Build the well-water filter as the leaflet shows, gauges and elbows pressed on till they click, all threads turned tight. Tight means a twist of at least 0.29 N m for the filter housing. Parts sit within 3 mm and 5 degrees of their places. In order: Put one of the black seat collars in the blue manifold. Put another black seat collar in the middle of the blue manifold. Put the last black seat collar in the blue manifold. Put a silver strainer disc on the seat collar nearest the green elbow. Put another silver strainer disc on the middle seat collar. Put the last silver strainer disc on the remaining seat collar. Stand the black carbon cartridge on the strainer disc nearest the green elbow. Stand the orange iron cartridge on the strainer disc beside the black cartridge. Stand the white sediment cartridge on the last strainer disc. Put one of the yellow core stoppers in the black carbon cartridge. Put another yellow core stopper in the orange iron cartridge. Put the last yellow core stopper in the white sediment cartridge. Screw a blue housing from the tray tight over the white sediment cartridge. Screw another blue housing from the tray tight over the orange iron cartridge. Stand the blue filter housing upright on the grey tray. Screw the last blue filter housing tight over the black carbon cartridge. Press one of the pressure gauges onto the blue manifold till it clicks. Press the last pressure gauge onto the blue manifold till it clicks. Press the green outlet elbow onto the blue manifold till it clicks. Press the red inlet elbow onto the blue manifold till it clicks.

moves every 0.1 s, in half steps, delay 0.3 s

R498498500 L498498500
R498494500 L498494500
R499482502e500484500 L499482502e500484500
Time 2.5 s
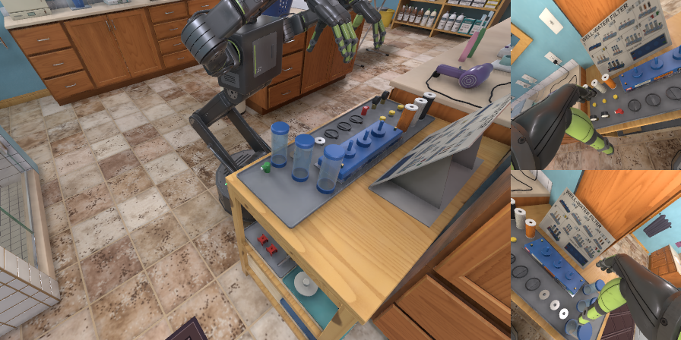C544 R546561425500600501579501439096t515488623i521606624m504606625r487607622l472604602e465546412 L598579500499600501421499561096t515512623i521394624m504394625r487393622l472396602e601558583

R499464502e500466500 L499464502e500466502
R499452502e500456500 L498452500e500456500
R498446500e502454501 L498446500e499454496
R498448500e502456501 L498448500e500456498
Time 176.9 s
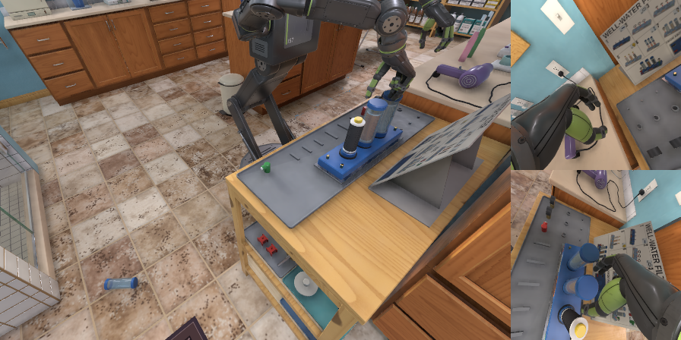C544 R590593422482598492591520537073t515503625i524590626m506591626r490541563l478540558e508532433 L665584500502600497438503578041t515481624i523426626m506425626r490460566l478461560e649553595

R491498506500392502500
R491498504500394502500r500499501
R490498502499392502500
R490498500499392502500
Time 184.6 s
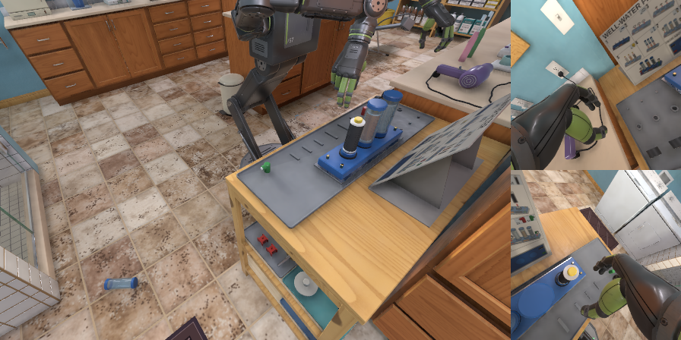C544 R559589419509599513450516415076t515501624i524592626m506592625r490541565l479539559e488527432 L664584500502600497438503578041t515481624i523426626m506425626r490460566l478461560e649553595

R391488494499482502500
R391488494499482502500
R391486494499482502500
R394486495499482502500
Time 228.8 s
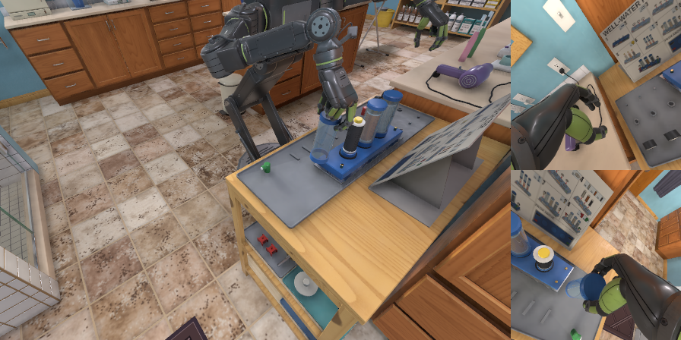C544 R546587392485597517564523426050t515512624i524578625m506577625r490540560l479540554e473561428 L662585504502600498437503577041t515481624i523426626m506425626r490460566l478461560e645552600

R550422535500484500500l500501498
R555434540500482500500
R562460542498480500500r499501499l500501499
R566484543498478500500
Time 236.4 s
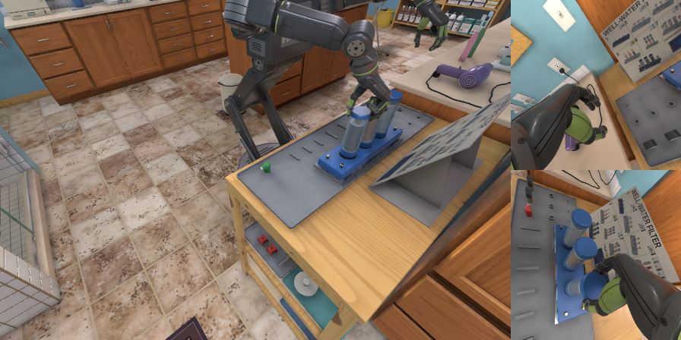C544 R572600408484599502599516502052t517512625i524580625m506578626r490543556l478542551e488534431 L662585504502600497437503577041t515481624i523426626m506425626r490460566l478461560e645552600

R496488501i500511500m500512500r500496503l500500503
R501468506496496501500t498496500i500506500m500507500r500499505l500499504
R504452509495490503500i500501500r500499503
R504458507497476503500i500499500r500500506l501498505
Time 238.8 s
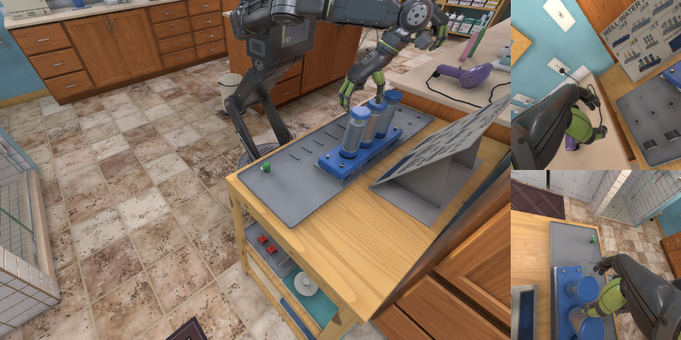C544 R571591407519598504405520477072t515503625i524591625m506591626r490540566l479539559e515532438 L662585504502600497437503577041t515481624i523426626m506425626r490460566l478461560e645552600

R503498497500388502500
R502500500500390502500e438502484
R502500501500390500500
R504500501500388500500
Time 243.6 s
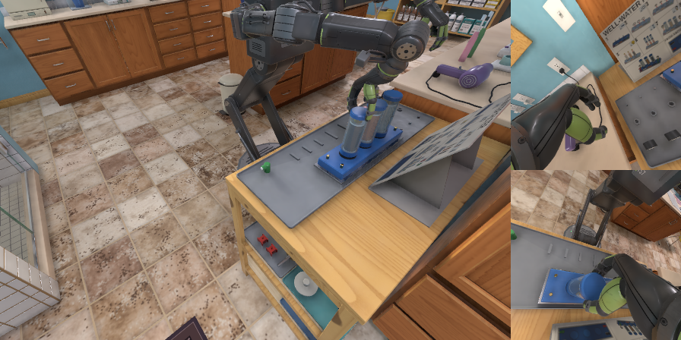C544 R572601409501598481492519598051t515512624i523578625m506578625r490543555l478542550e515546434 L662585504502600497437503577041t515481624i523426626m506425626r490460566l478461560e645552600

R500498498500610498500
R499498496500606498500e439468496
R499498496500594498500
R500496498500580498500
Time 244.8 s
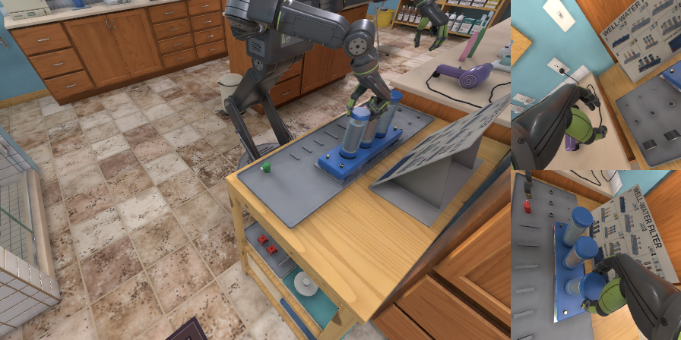C544 R573600408482598500598518501051t517512625i524579625m506578625r490543555l478542550e490533432 L662585504502600497437503577041t515481624i523426626m506425626r490460566l478461560e645552600

Rt500497500i500504500m500503500
R498492500t500496500i500506500m500506500
R498486500t500492500i500510500m500511500r500498504l500498504
R497472503500496502500t499493500l500499503
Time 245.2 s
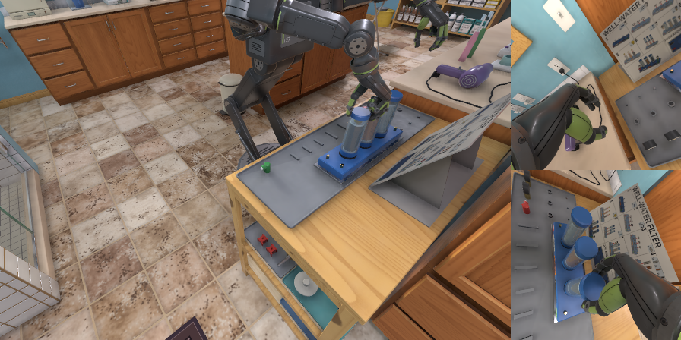C544 R573600408482598500598518501056t516509625i524580625m506579625r490543555l478542550e490532432 L662585504502600497437503577041t515481624i523426626m506425626r490460566l478461560e645552600

R497460505500490502500t499497500r500498507l501498505
R499464504500476500500t499501500r500499504l501499503
R499478504500460500500r500500504l500500503
R497492503500438502500r500500502l500500503
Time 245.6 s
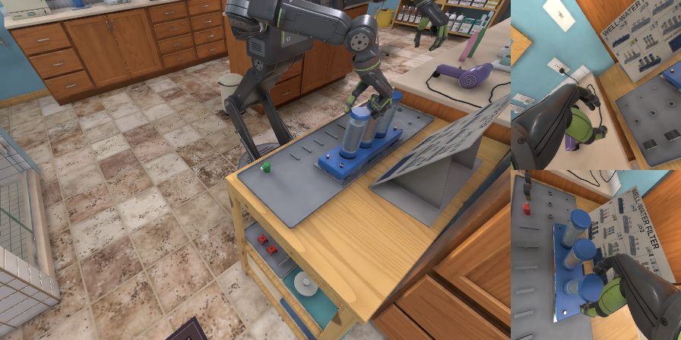C544 R573596408481598500598519503073t516502625i524590625m506589625r490541559l478541554e490531432 L662585504502600497437503577041t515481624i523426626m506425626r490460566l478461560e645552600

R495496505500418502500r500500502l500500502
R494498508500402502500r500500502
R493498506500392502500l501500501
R493498506500388500500
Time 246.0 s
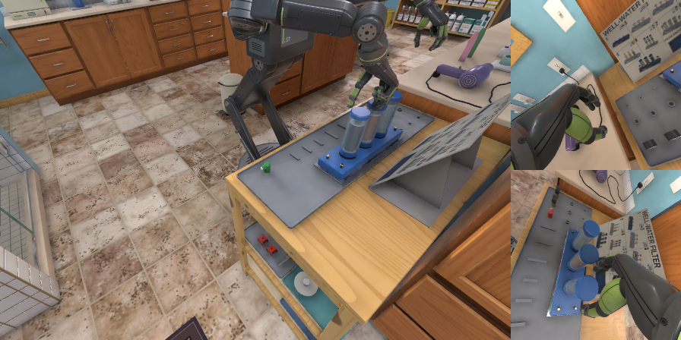C544 R573592409483598491586519547072t515503625i524590625m506590625r490541564l478540558e495536431 L662585504502600497437503577041t515481624i523426626m506425626r490460566l478461560e645552600

R493498506498388500500r500499501
R491498504499390502500
R490496502499390504500
R489498499499388504500
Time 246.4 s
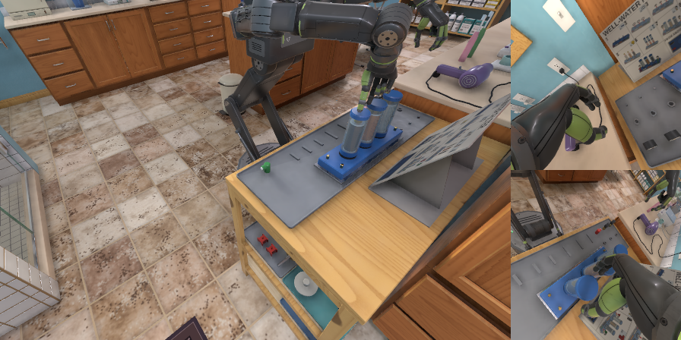C544 R572592409495598482533519593072t515503625i524590625m506590625r490541566l479540559e511541433 L662585504502600497437503577041t515481624i523426626m506425626r490460566l478461560e645552600

R489498497499388502500e543490524
R491498496497388503500e521480518
R490496494497388503500e504476509
R492498494499388502500
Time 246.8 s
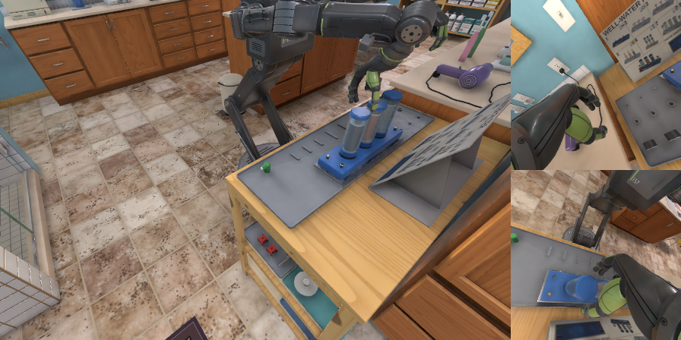C544 R572592409510598484452519586072t515503625i524590625m506590625r490540567l479540559e522541439 L662585504502600497437503577041t515481624i523426626m506425626r490460566l478461560e645552600

R494498493500388502500
R496498493500388502500
R498498492499390502500
R499498494499390502500
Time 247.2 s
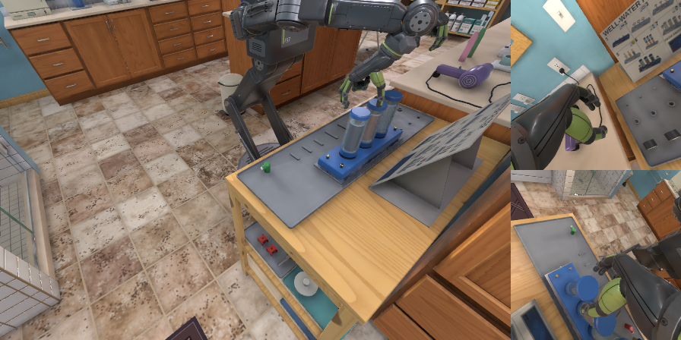C544 R571592408520598499402520509072t515503625i524590625m506590625r490540567l479540559e519536439 L662585504502600497437503577041t515481624i523426626m506425626r490460566l478461560e645552600

R501498496500390502500
R503498495500390502500
R503500497500388502500e441492486
R504500499500388502500
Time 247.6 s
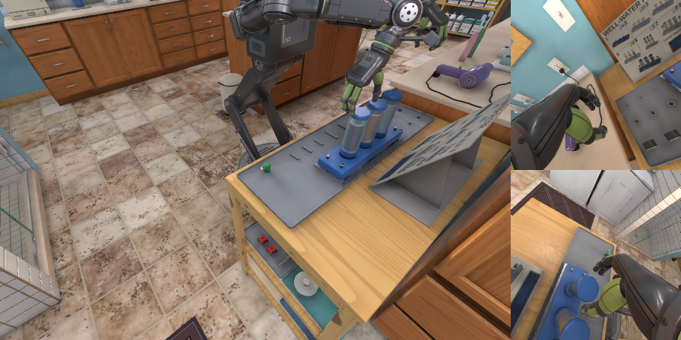C544 R571592407515598512423519440072t515503625i524590625m506590625r490540567l479540559e509531436 L662585504502600497437503577041t515481624i523426626m506425626r490460566l478461560e645553600

R502498501500390502500
R503500503500390500500
R503502503502390500500
R503508503502398500500
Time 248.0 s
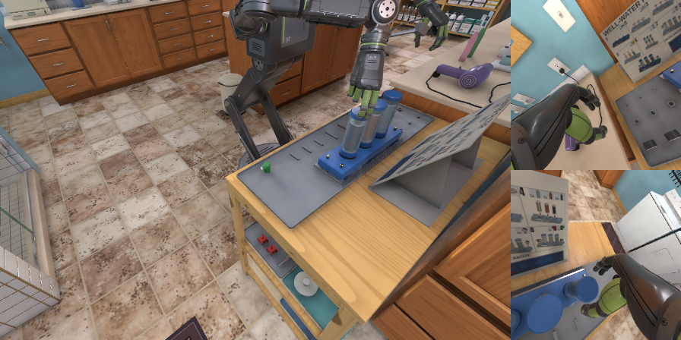C544 R572592407501598519495519402072t515503625i524590625m506590625r490540567l479540559e495531433 L662585504502600497437503577041t515481624i523426626m506425626r490460566l478461560e645552600

R502516501500410500500
R500526502500430500500e490526492
R499532504500452500500
R499528502500474500500
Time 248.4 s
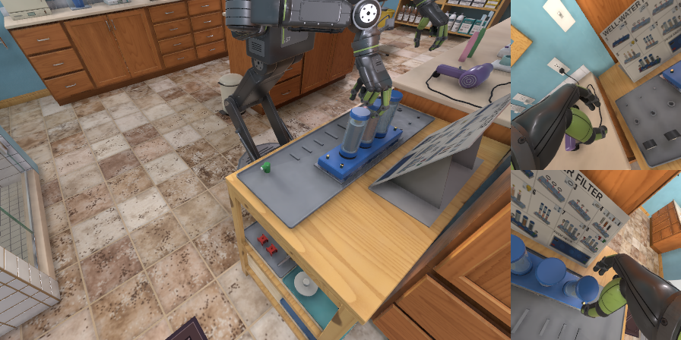C544 R573594407486598513573519434072t515503625i524590625m506590625r490540567l479540559e487538430 L662585504502600497437503577041t515481624i523426626m506425626r490460566l478461560e645552600

R498516500
R496508501
hold
hold
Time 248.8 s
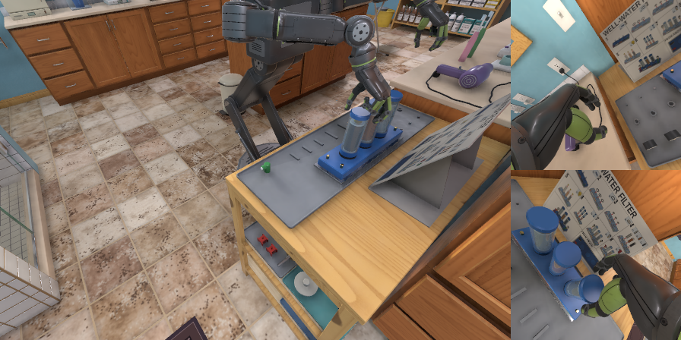C544 R573599408483598509586519453072t515503625i524590625m506590625r490540567l479540559e486542429 L662585504502600497437503577041t515481624i523426626m506425626r490460566l478461560e645552600

hold
R498498500500502500500t500510500i500488500m500488501
hold
Rt500510500i500488500m500488500
Rt500500499i500502500m500502500r500500499
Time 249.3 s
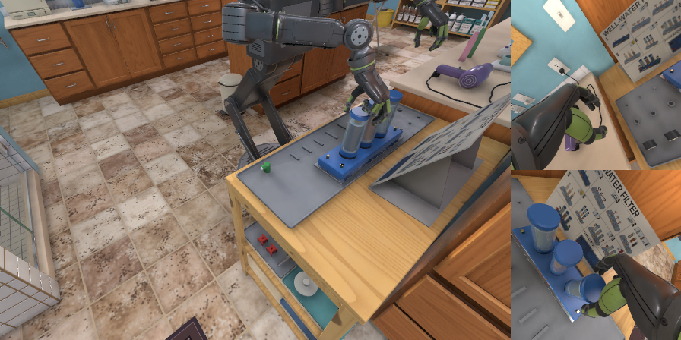C544 R573600408483598509586519452066t515505625i524587625m506587625r490540567l479540559e486542429 L662585504502600497437503577041t515481624i523426626m506425626r490460566l478461560e645552600

Rt500505500i500502500m500501499r500501498l500500499
R500498500500504498500t501512499i500499499m500498498r500500497l500500497
R498496500500516498500t501514499i499495499m500495498r500500497
R498496499500530500500t501518498i499492499m500493499r500500497l501500498
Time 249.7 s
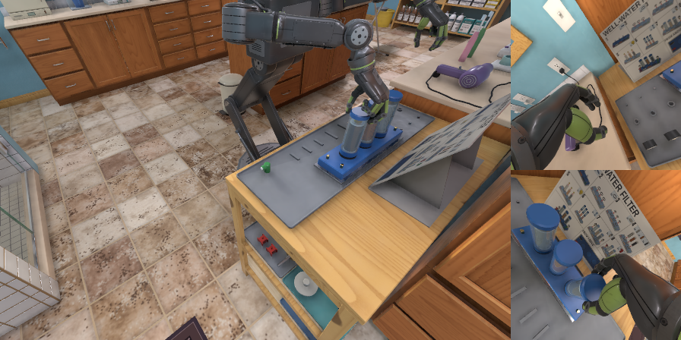C544 R573600408483598509586519452057t515509624i524580626m506580625r490540566l479540559e486542429 L662585504502600497437503577041t515481624i523426626m506425626r490460566l478461560e645552600

R500498498500550500500t501518498i499492499m500492499r500500497l501501498
R497496497500570500500r500500497l501501498
R495496497500588498500t502518498r500500497l500500498
R495496497500602498500i500493500r500500497l500500498
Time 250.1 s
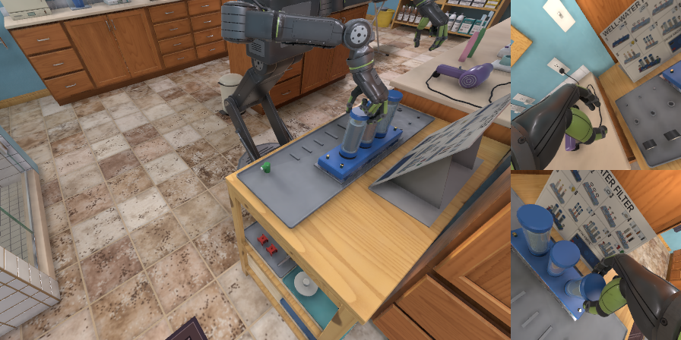C544 R572600408485598512576519438052t514511624i523578625m506577624r490540562l479540556e486540429 L661584504502600497437503577041t515481624i523426626m506425626r490460566l478461560e645552599

R493496498500608498500l500500498e557476513
R493496498500608498500
R493496498500608500500t504518498r500501498l500501498
R492496500500608500500
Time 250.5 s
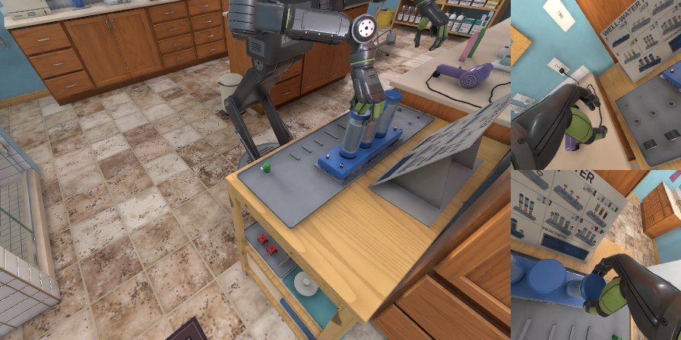C544 R572601408499598519510519402051t513511624i524577625m506577624r490540558l479540553e494536431 L662584504502600497437503577041t515481624i523426626m506425626r490460566l478461560e645552599

R492494502500608498500
R494494501500608498500t505518498i499494499r499502499
R495494503500610498500
R495494503501608498500e553518516
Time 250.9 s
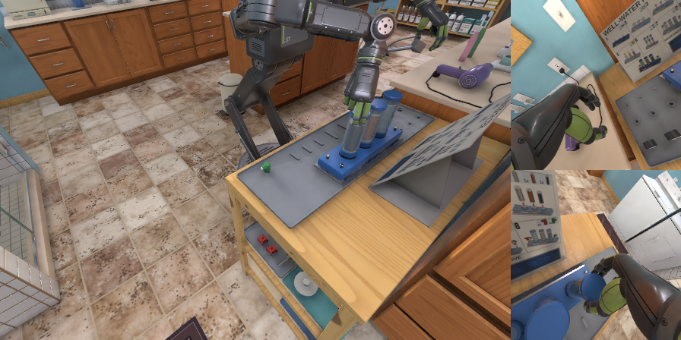C544 R571601408511598516444519419051t513510624i524577626m506577625r491541557l478541551e507536434 L662585504502600497437503577041t515481624i523426626m506425626r490460566l478461560e645552599

R495494505501608498500
R497494505500608498500
R497494505499608496500
R497494505499608496500
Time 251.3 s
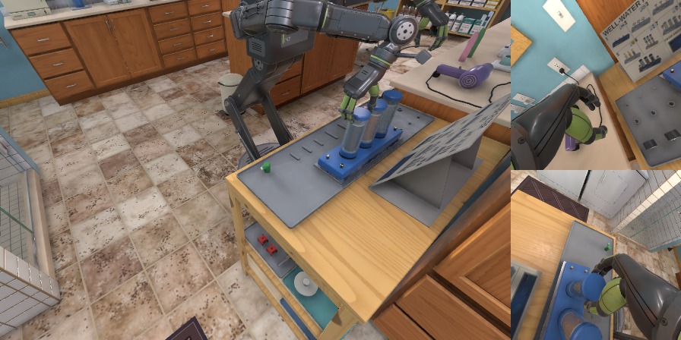C544 R571601408519598501402519496051t514511624i524578625m506577625r490542556l478541551e518540437 L662585504502600497437503577041t515481624i523426626m506425626r490460566l478461560e645552599

R499494504501610496500
R499496504499610496500
R501496504499608496500
R501496504499608496500e460498481
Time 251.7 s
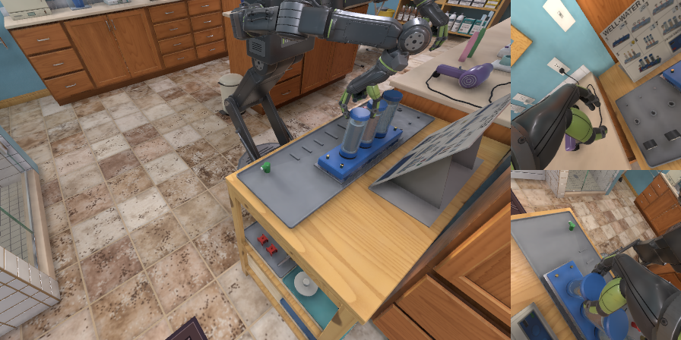C544 R572601409513598487430518569051t515511624i524578625m506578625r490542556l478541551e523545438 L662585504502600497437503577041t515481624i523426626m506425626r490460566l478461560e645552600

R500496502499608496500
R502496501499608496500
R502496500499608496500
R502496500499608496500
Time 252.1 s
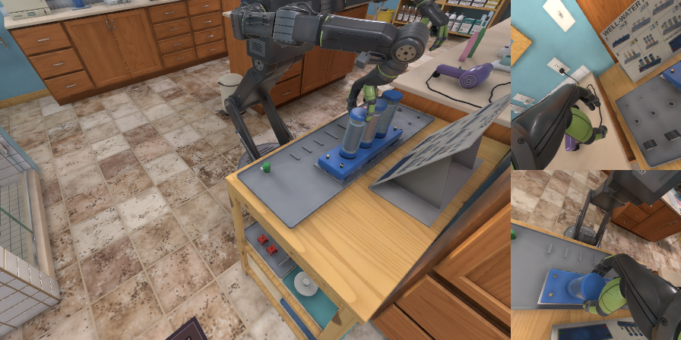C544 R572601409501598481492519598051t516511624i524578625m506577624r490542556l478541551e515546434 L662585504502600497437503577041t515481624i523426626m506425626r490460566l478461560e645552600

R501498498500608498500
R501498498498606499500e437464497
R500498498498596499500
R500496498500580498500
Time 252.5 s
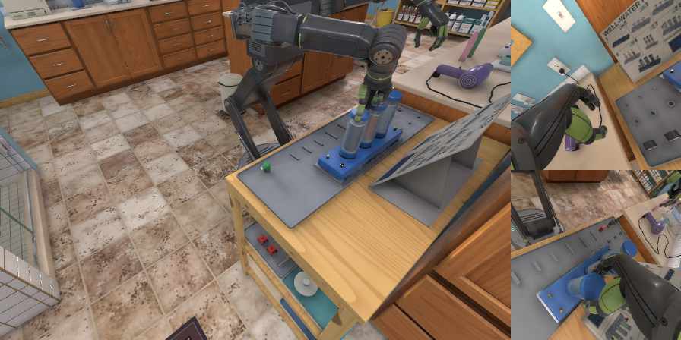C544 R573601408486598488573519566051t516511624i524578625m506577624r490542556l478541551e499543430 L662584504502600497437503577041t515481624i523426626m506425626r490460566l478461560e645552600

R500496498500560498500
R500496498498542499500
R500496500498524500500
hold
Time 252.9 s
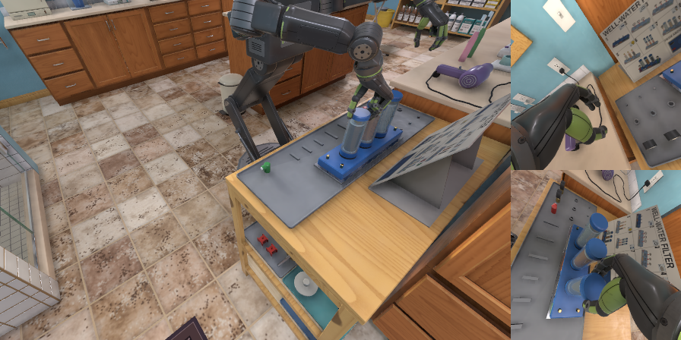C544 R573601408482598498597519517051t516511624i524578625m506577624r490542556l478541551e490535431 L662585504502600497437503577041t515481624i523426626m506425626r490460566l478461560e645552600

hold
R499496502500500500500t500513499i499494499m500495499
R499496502500502500500t500504500i500498500m500498500
Rt500499500i500501500m500501500
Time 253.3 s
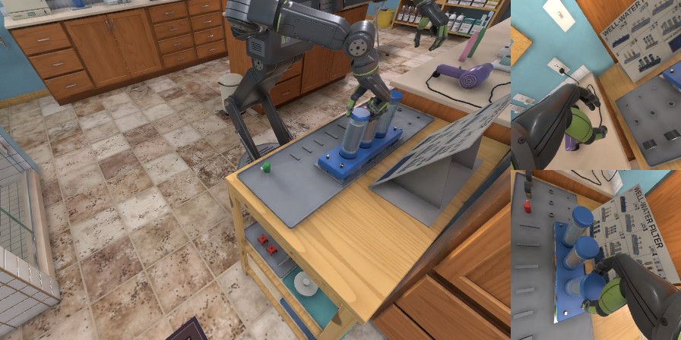C544 R573601408482598500598518502051t517511624i524578625m506577625r490542556l478541551e490534431 L662585504502600497437503577041t515481624i523426626m506425626r490460566l478461560e645552600

Rt500497500i500503500m500503500
R498494500t501496500i500505500m500505500
R498486500t500491500i500512500m500512500r500500503l500500503
R499470502500496500500t499494500i500509500r500499504l500499503
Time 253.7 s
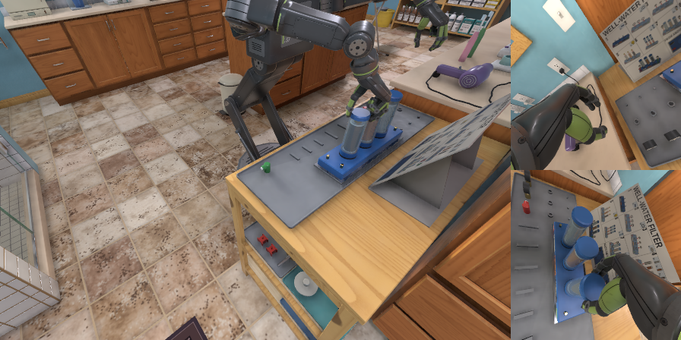C544 R573601408482598500598518501054t516509625i524579625m506578625r490542556l478541551e489533431 L662585504502600497437503577041t515481624i523426626m506425626r490460566l478461560e645552600

R499458504500490500500t499498500r500500505l501498506
R499464504500478502500r500500504l500499503
R497478503500460502500r500500503l500500503
R497492505500438502500t499501500r500500502l500500502
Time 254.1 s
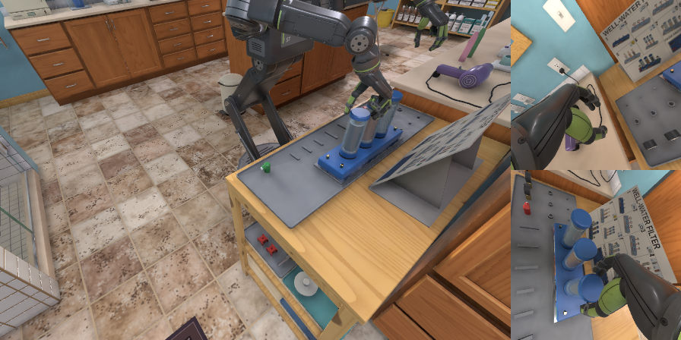C544 R573595408482598499598518504073t516502625i524590625m506590625r490542560l478540555e489532432 L662585504502600497437503577041t515481624i523426626m506425626r490460566l478461560e645552600

R495498505500418502500r500500502
R493500506500402500500
R493498506500392500500r500499501l501500501
R493498506499390502500r500499501
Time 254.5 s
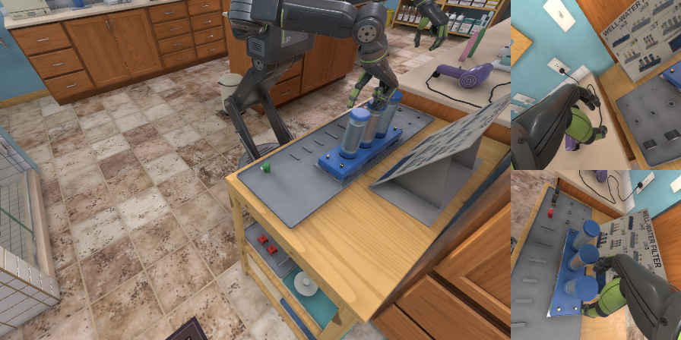C544 R573593409482598493590519539072t515503625i524590625m506590625r490542563l478540558e495537431 L662585504502600497437503577041t515481624i523426626m506425626r490460566l478461560e645552600

R493498506499388502500
R491498504499388502500r500499501l500499501
R490496502499388502500
R489496499499388502500
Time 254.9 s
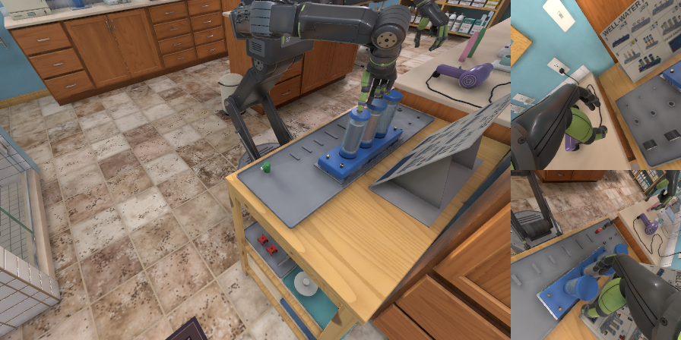C544 R572593409496598481523519595072t515503625i524590625m506590625r490541565l479540559e511542433 L662585504502600497437503577041t515481624i523426626m506425626r490460566l478461560e645552600

R489498497499388502500
R491498496497388505500e525484519
R492496494497388503500e507474511
R494496493499390502500e491468506
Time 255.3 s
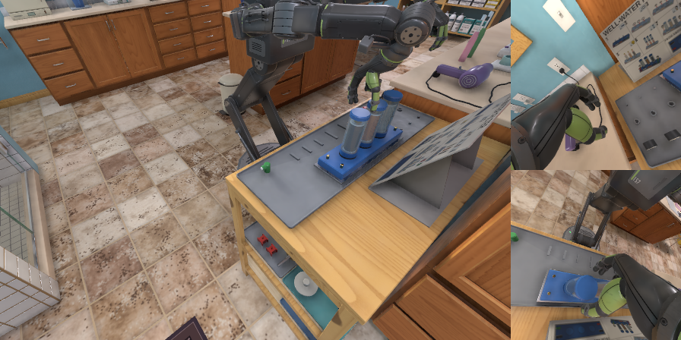C544 R572593409512598485443519580072t515503625i524590625m506590625r490540566l478539560e522543438 L662585504502600497437503577041t515481624i523426626m506425626r490460566l478461560e645552600

R494498493499390502500e480462503
R494498493499388502500e470462497
R496498493500388502500
R498498492500388502500
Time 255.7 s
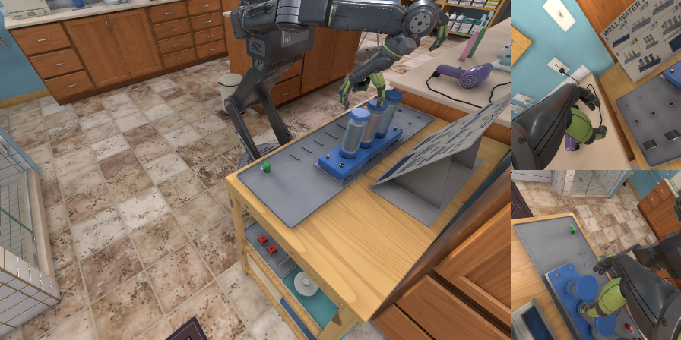C544 R572593408519598496404520520072t515503625i524590625m506590625r490540566l478539560e520535439 L662585504502600497437503577041t515481624i523426626m506425626r490460566l478461560e645552600

R501500494499390502500
R503500497500390502500
R504498499500390502500
R504498499500388502500
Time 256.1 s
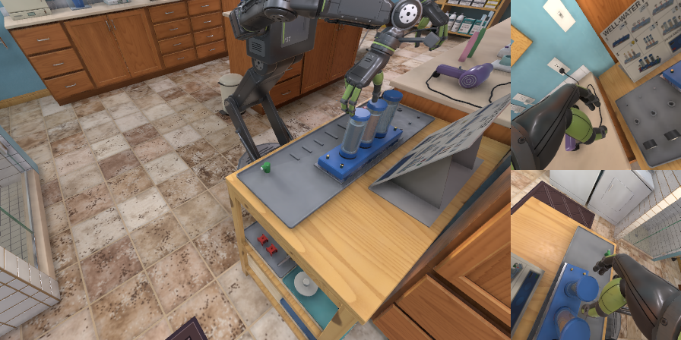C544 R571593407515598512423520440072t515503625i524590625m506590625r490540566l478539560e509530437 L662585504502600497437503577041t515481624i523426626m506425626r490460566l478461560e645552600

R504498501500388502500
R502500501500390500500
R503502503502390500500
R503508503500398500500
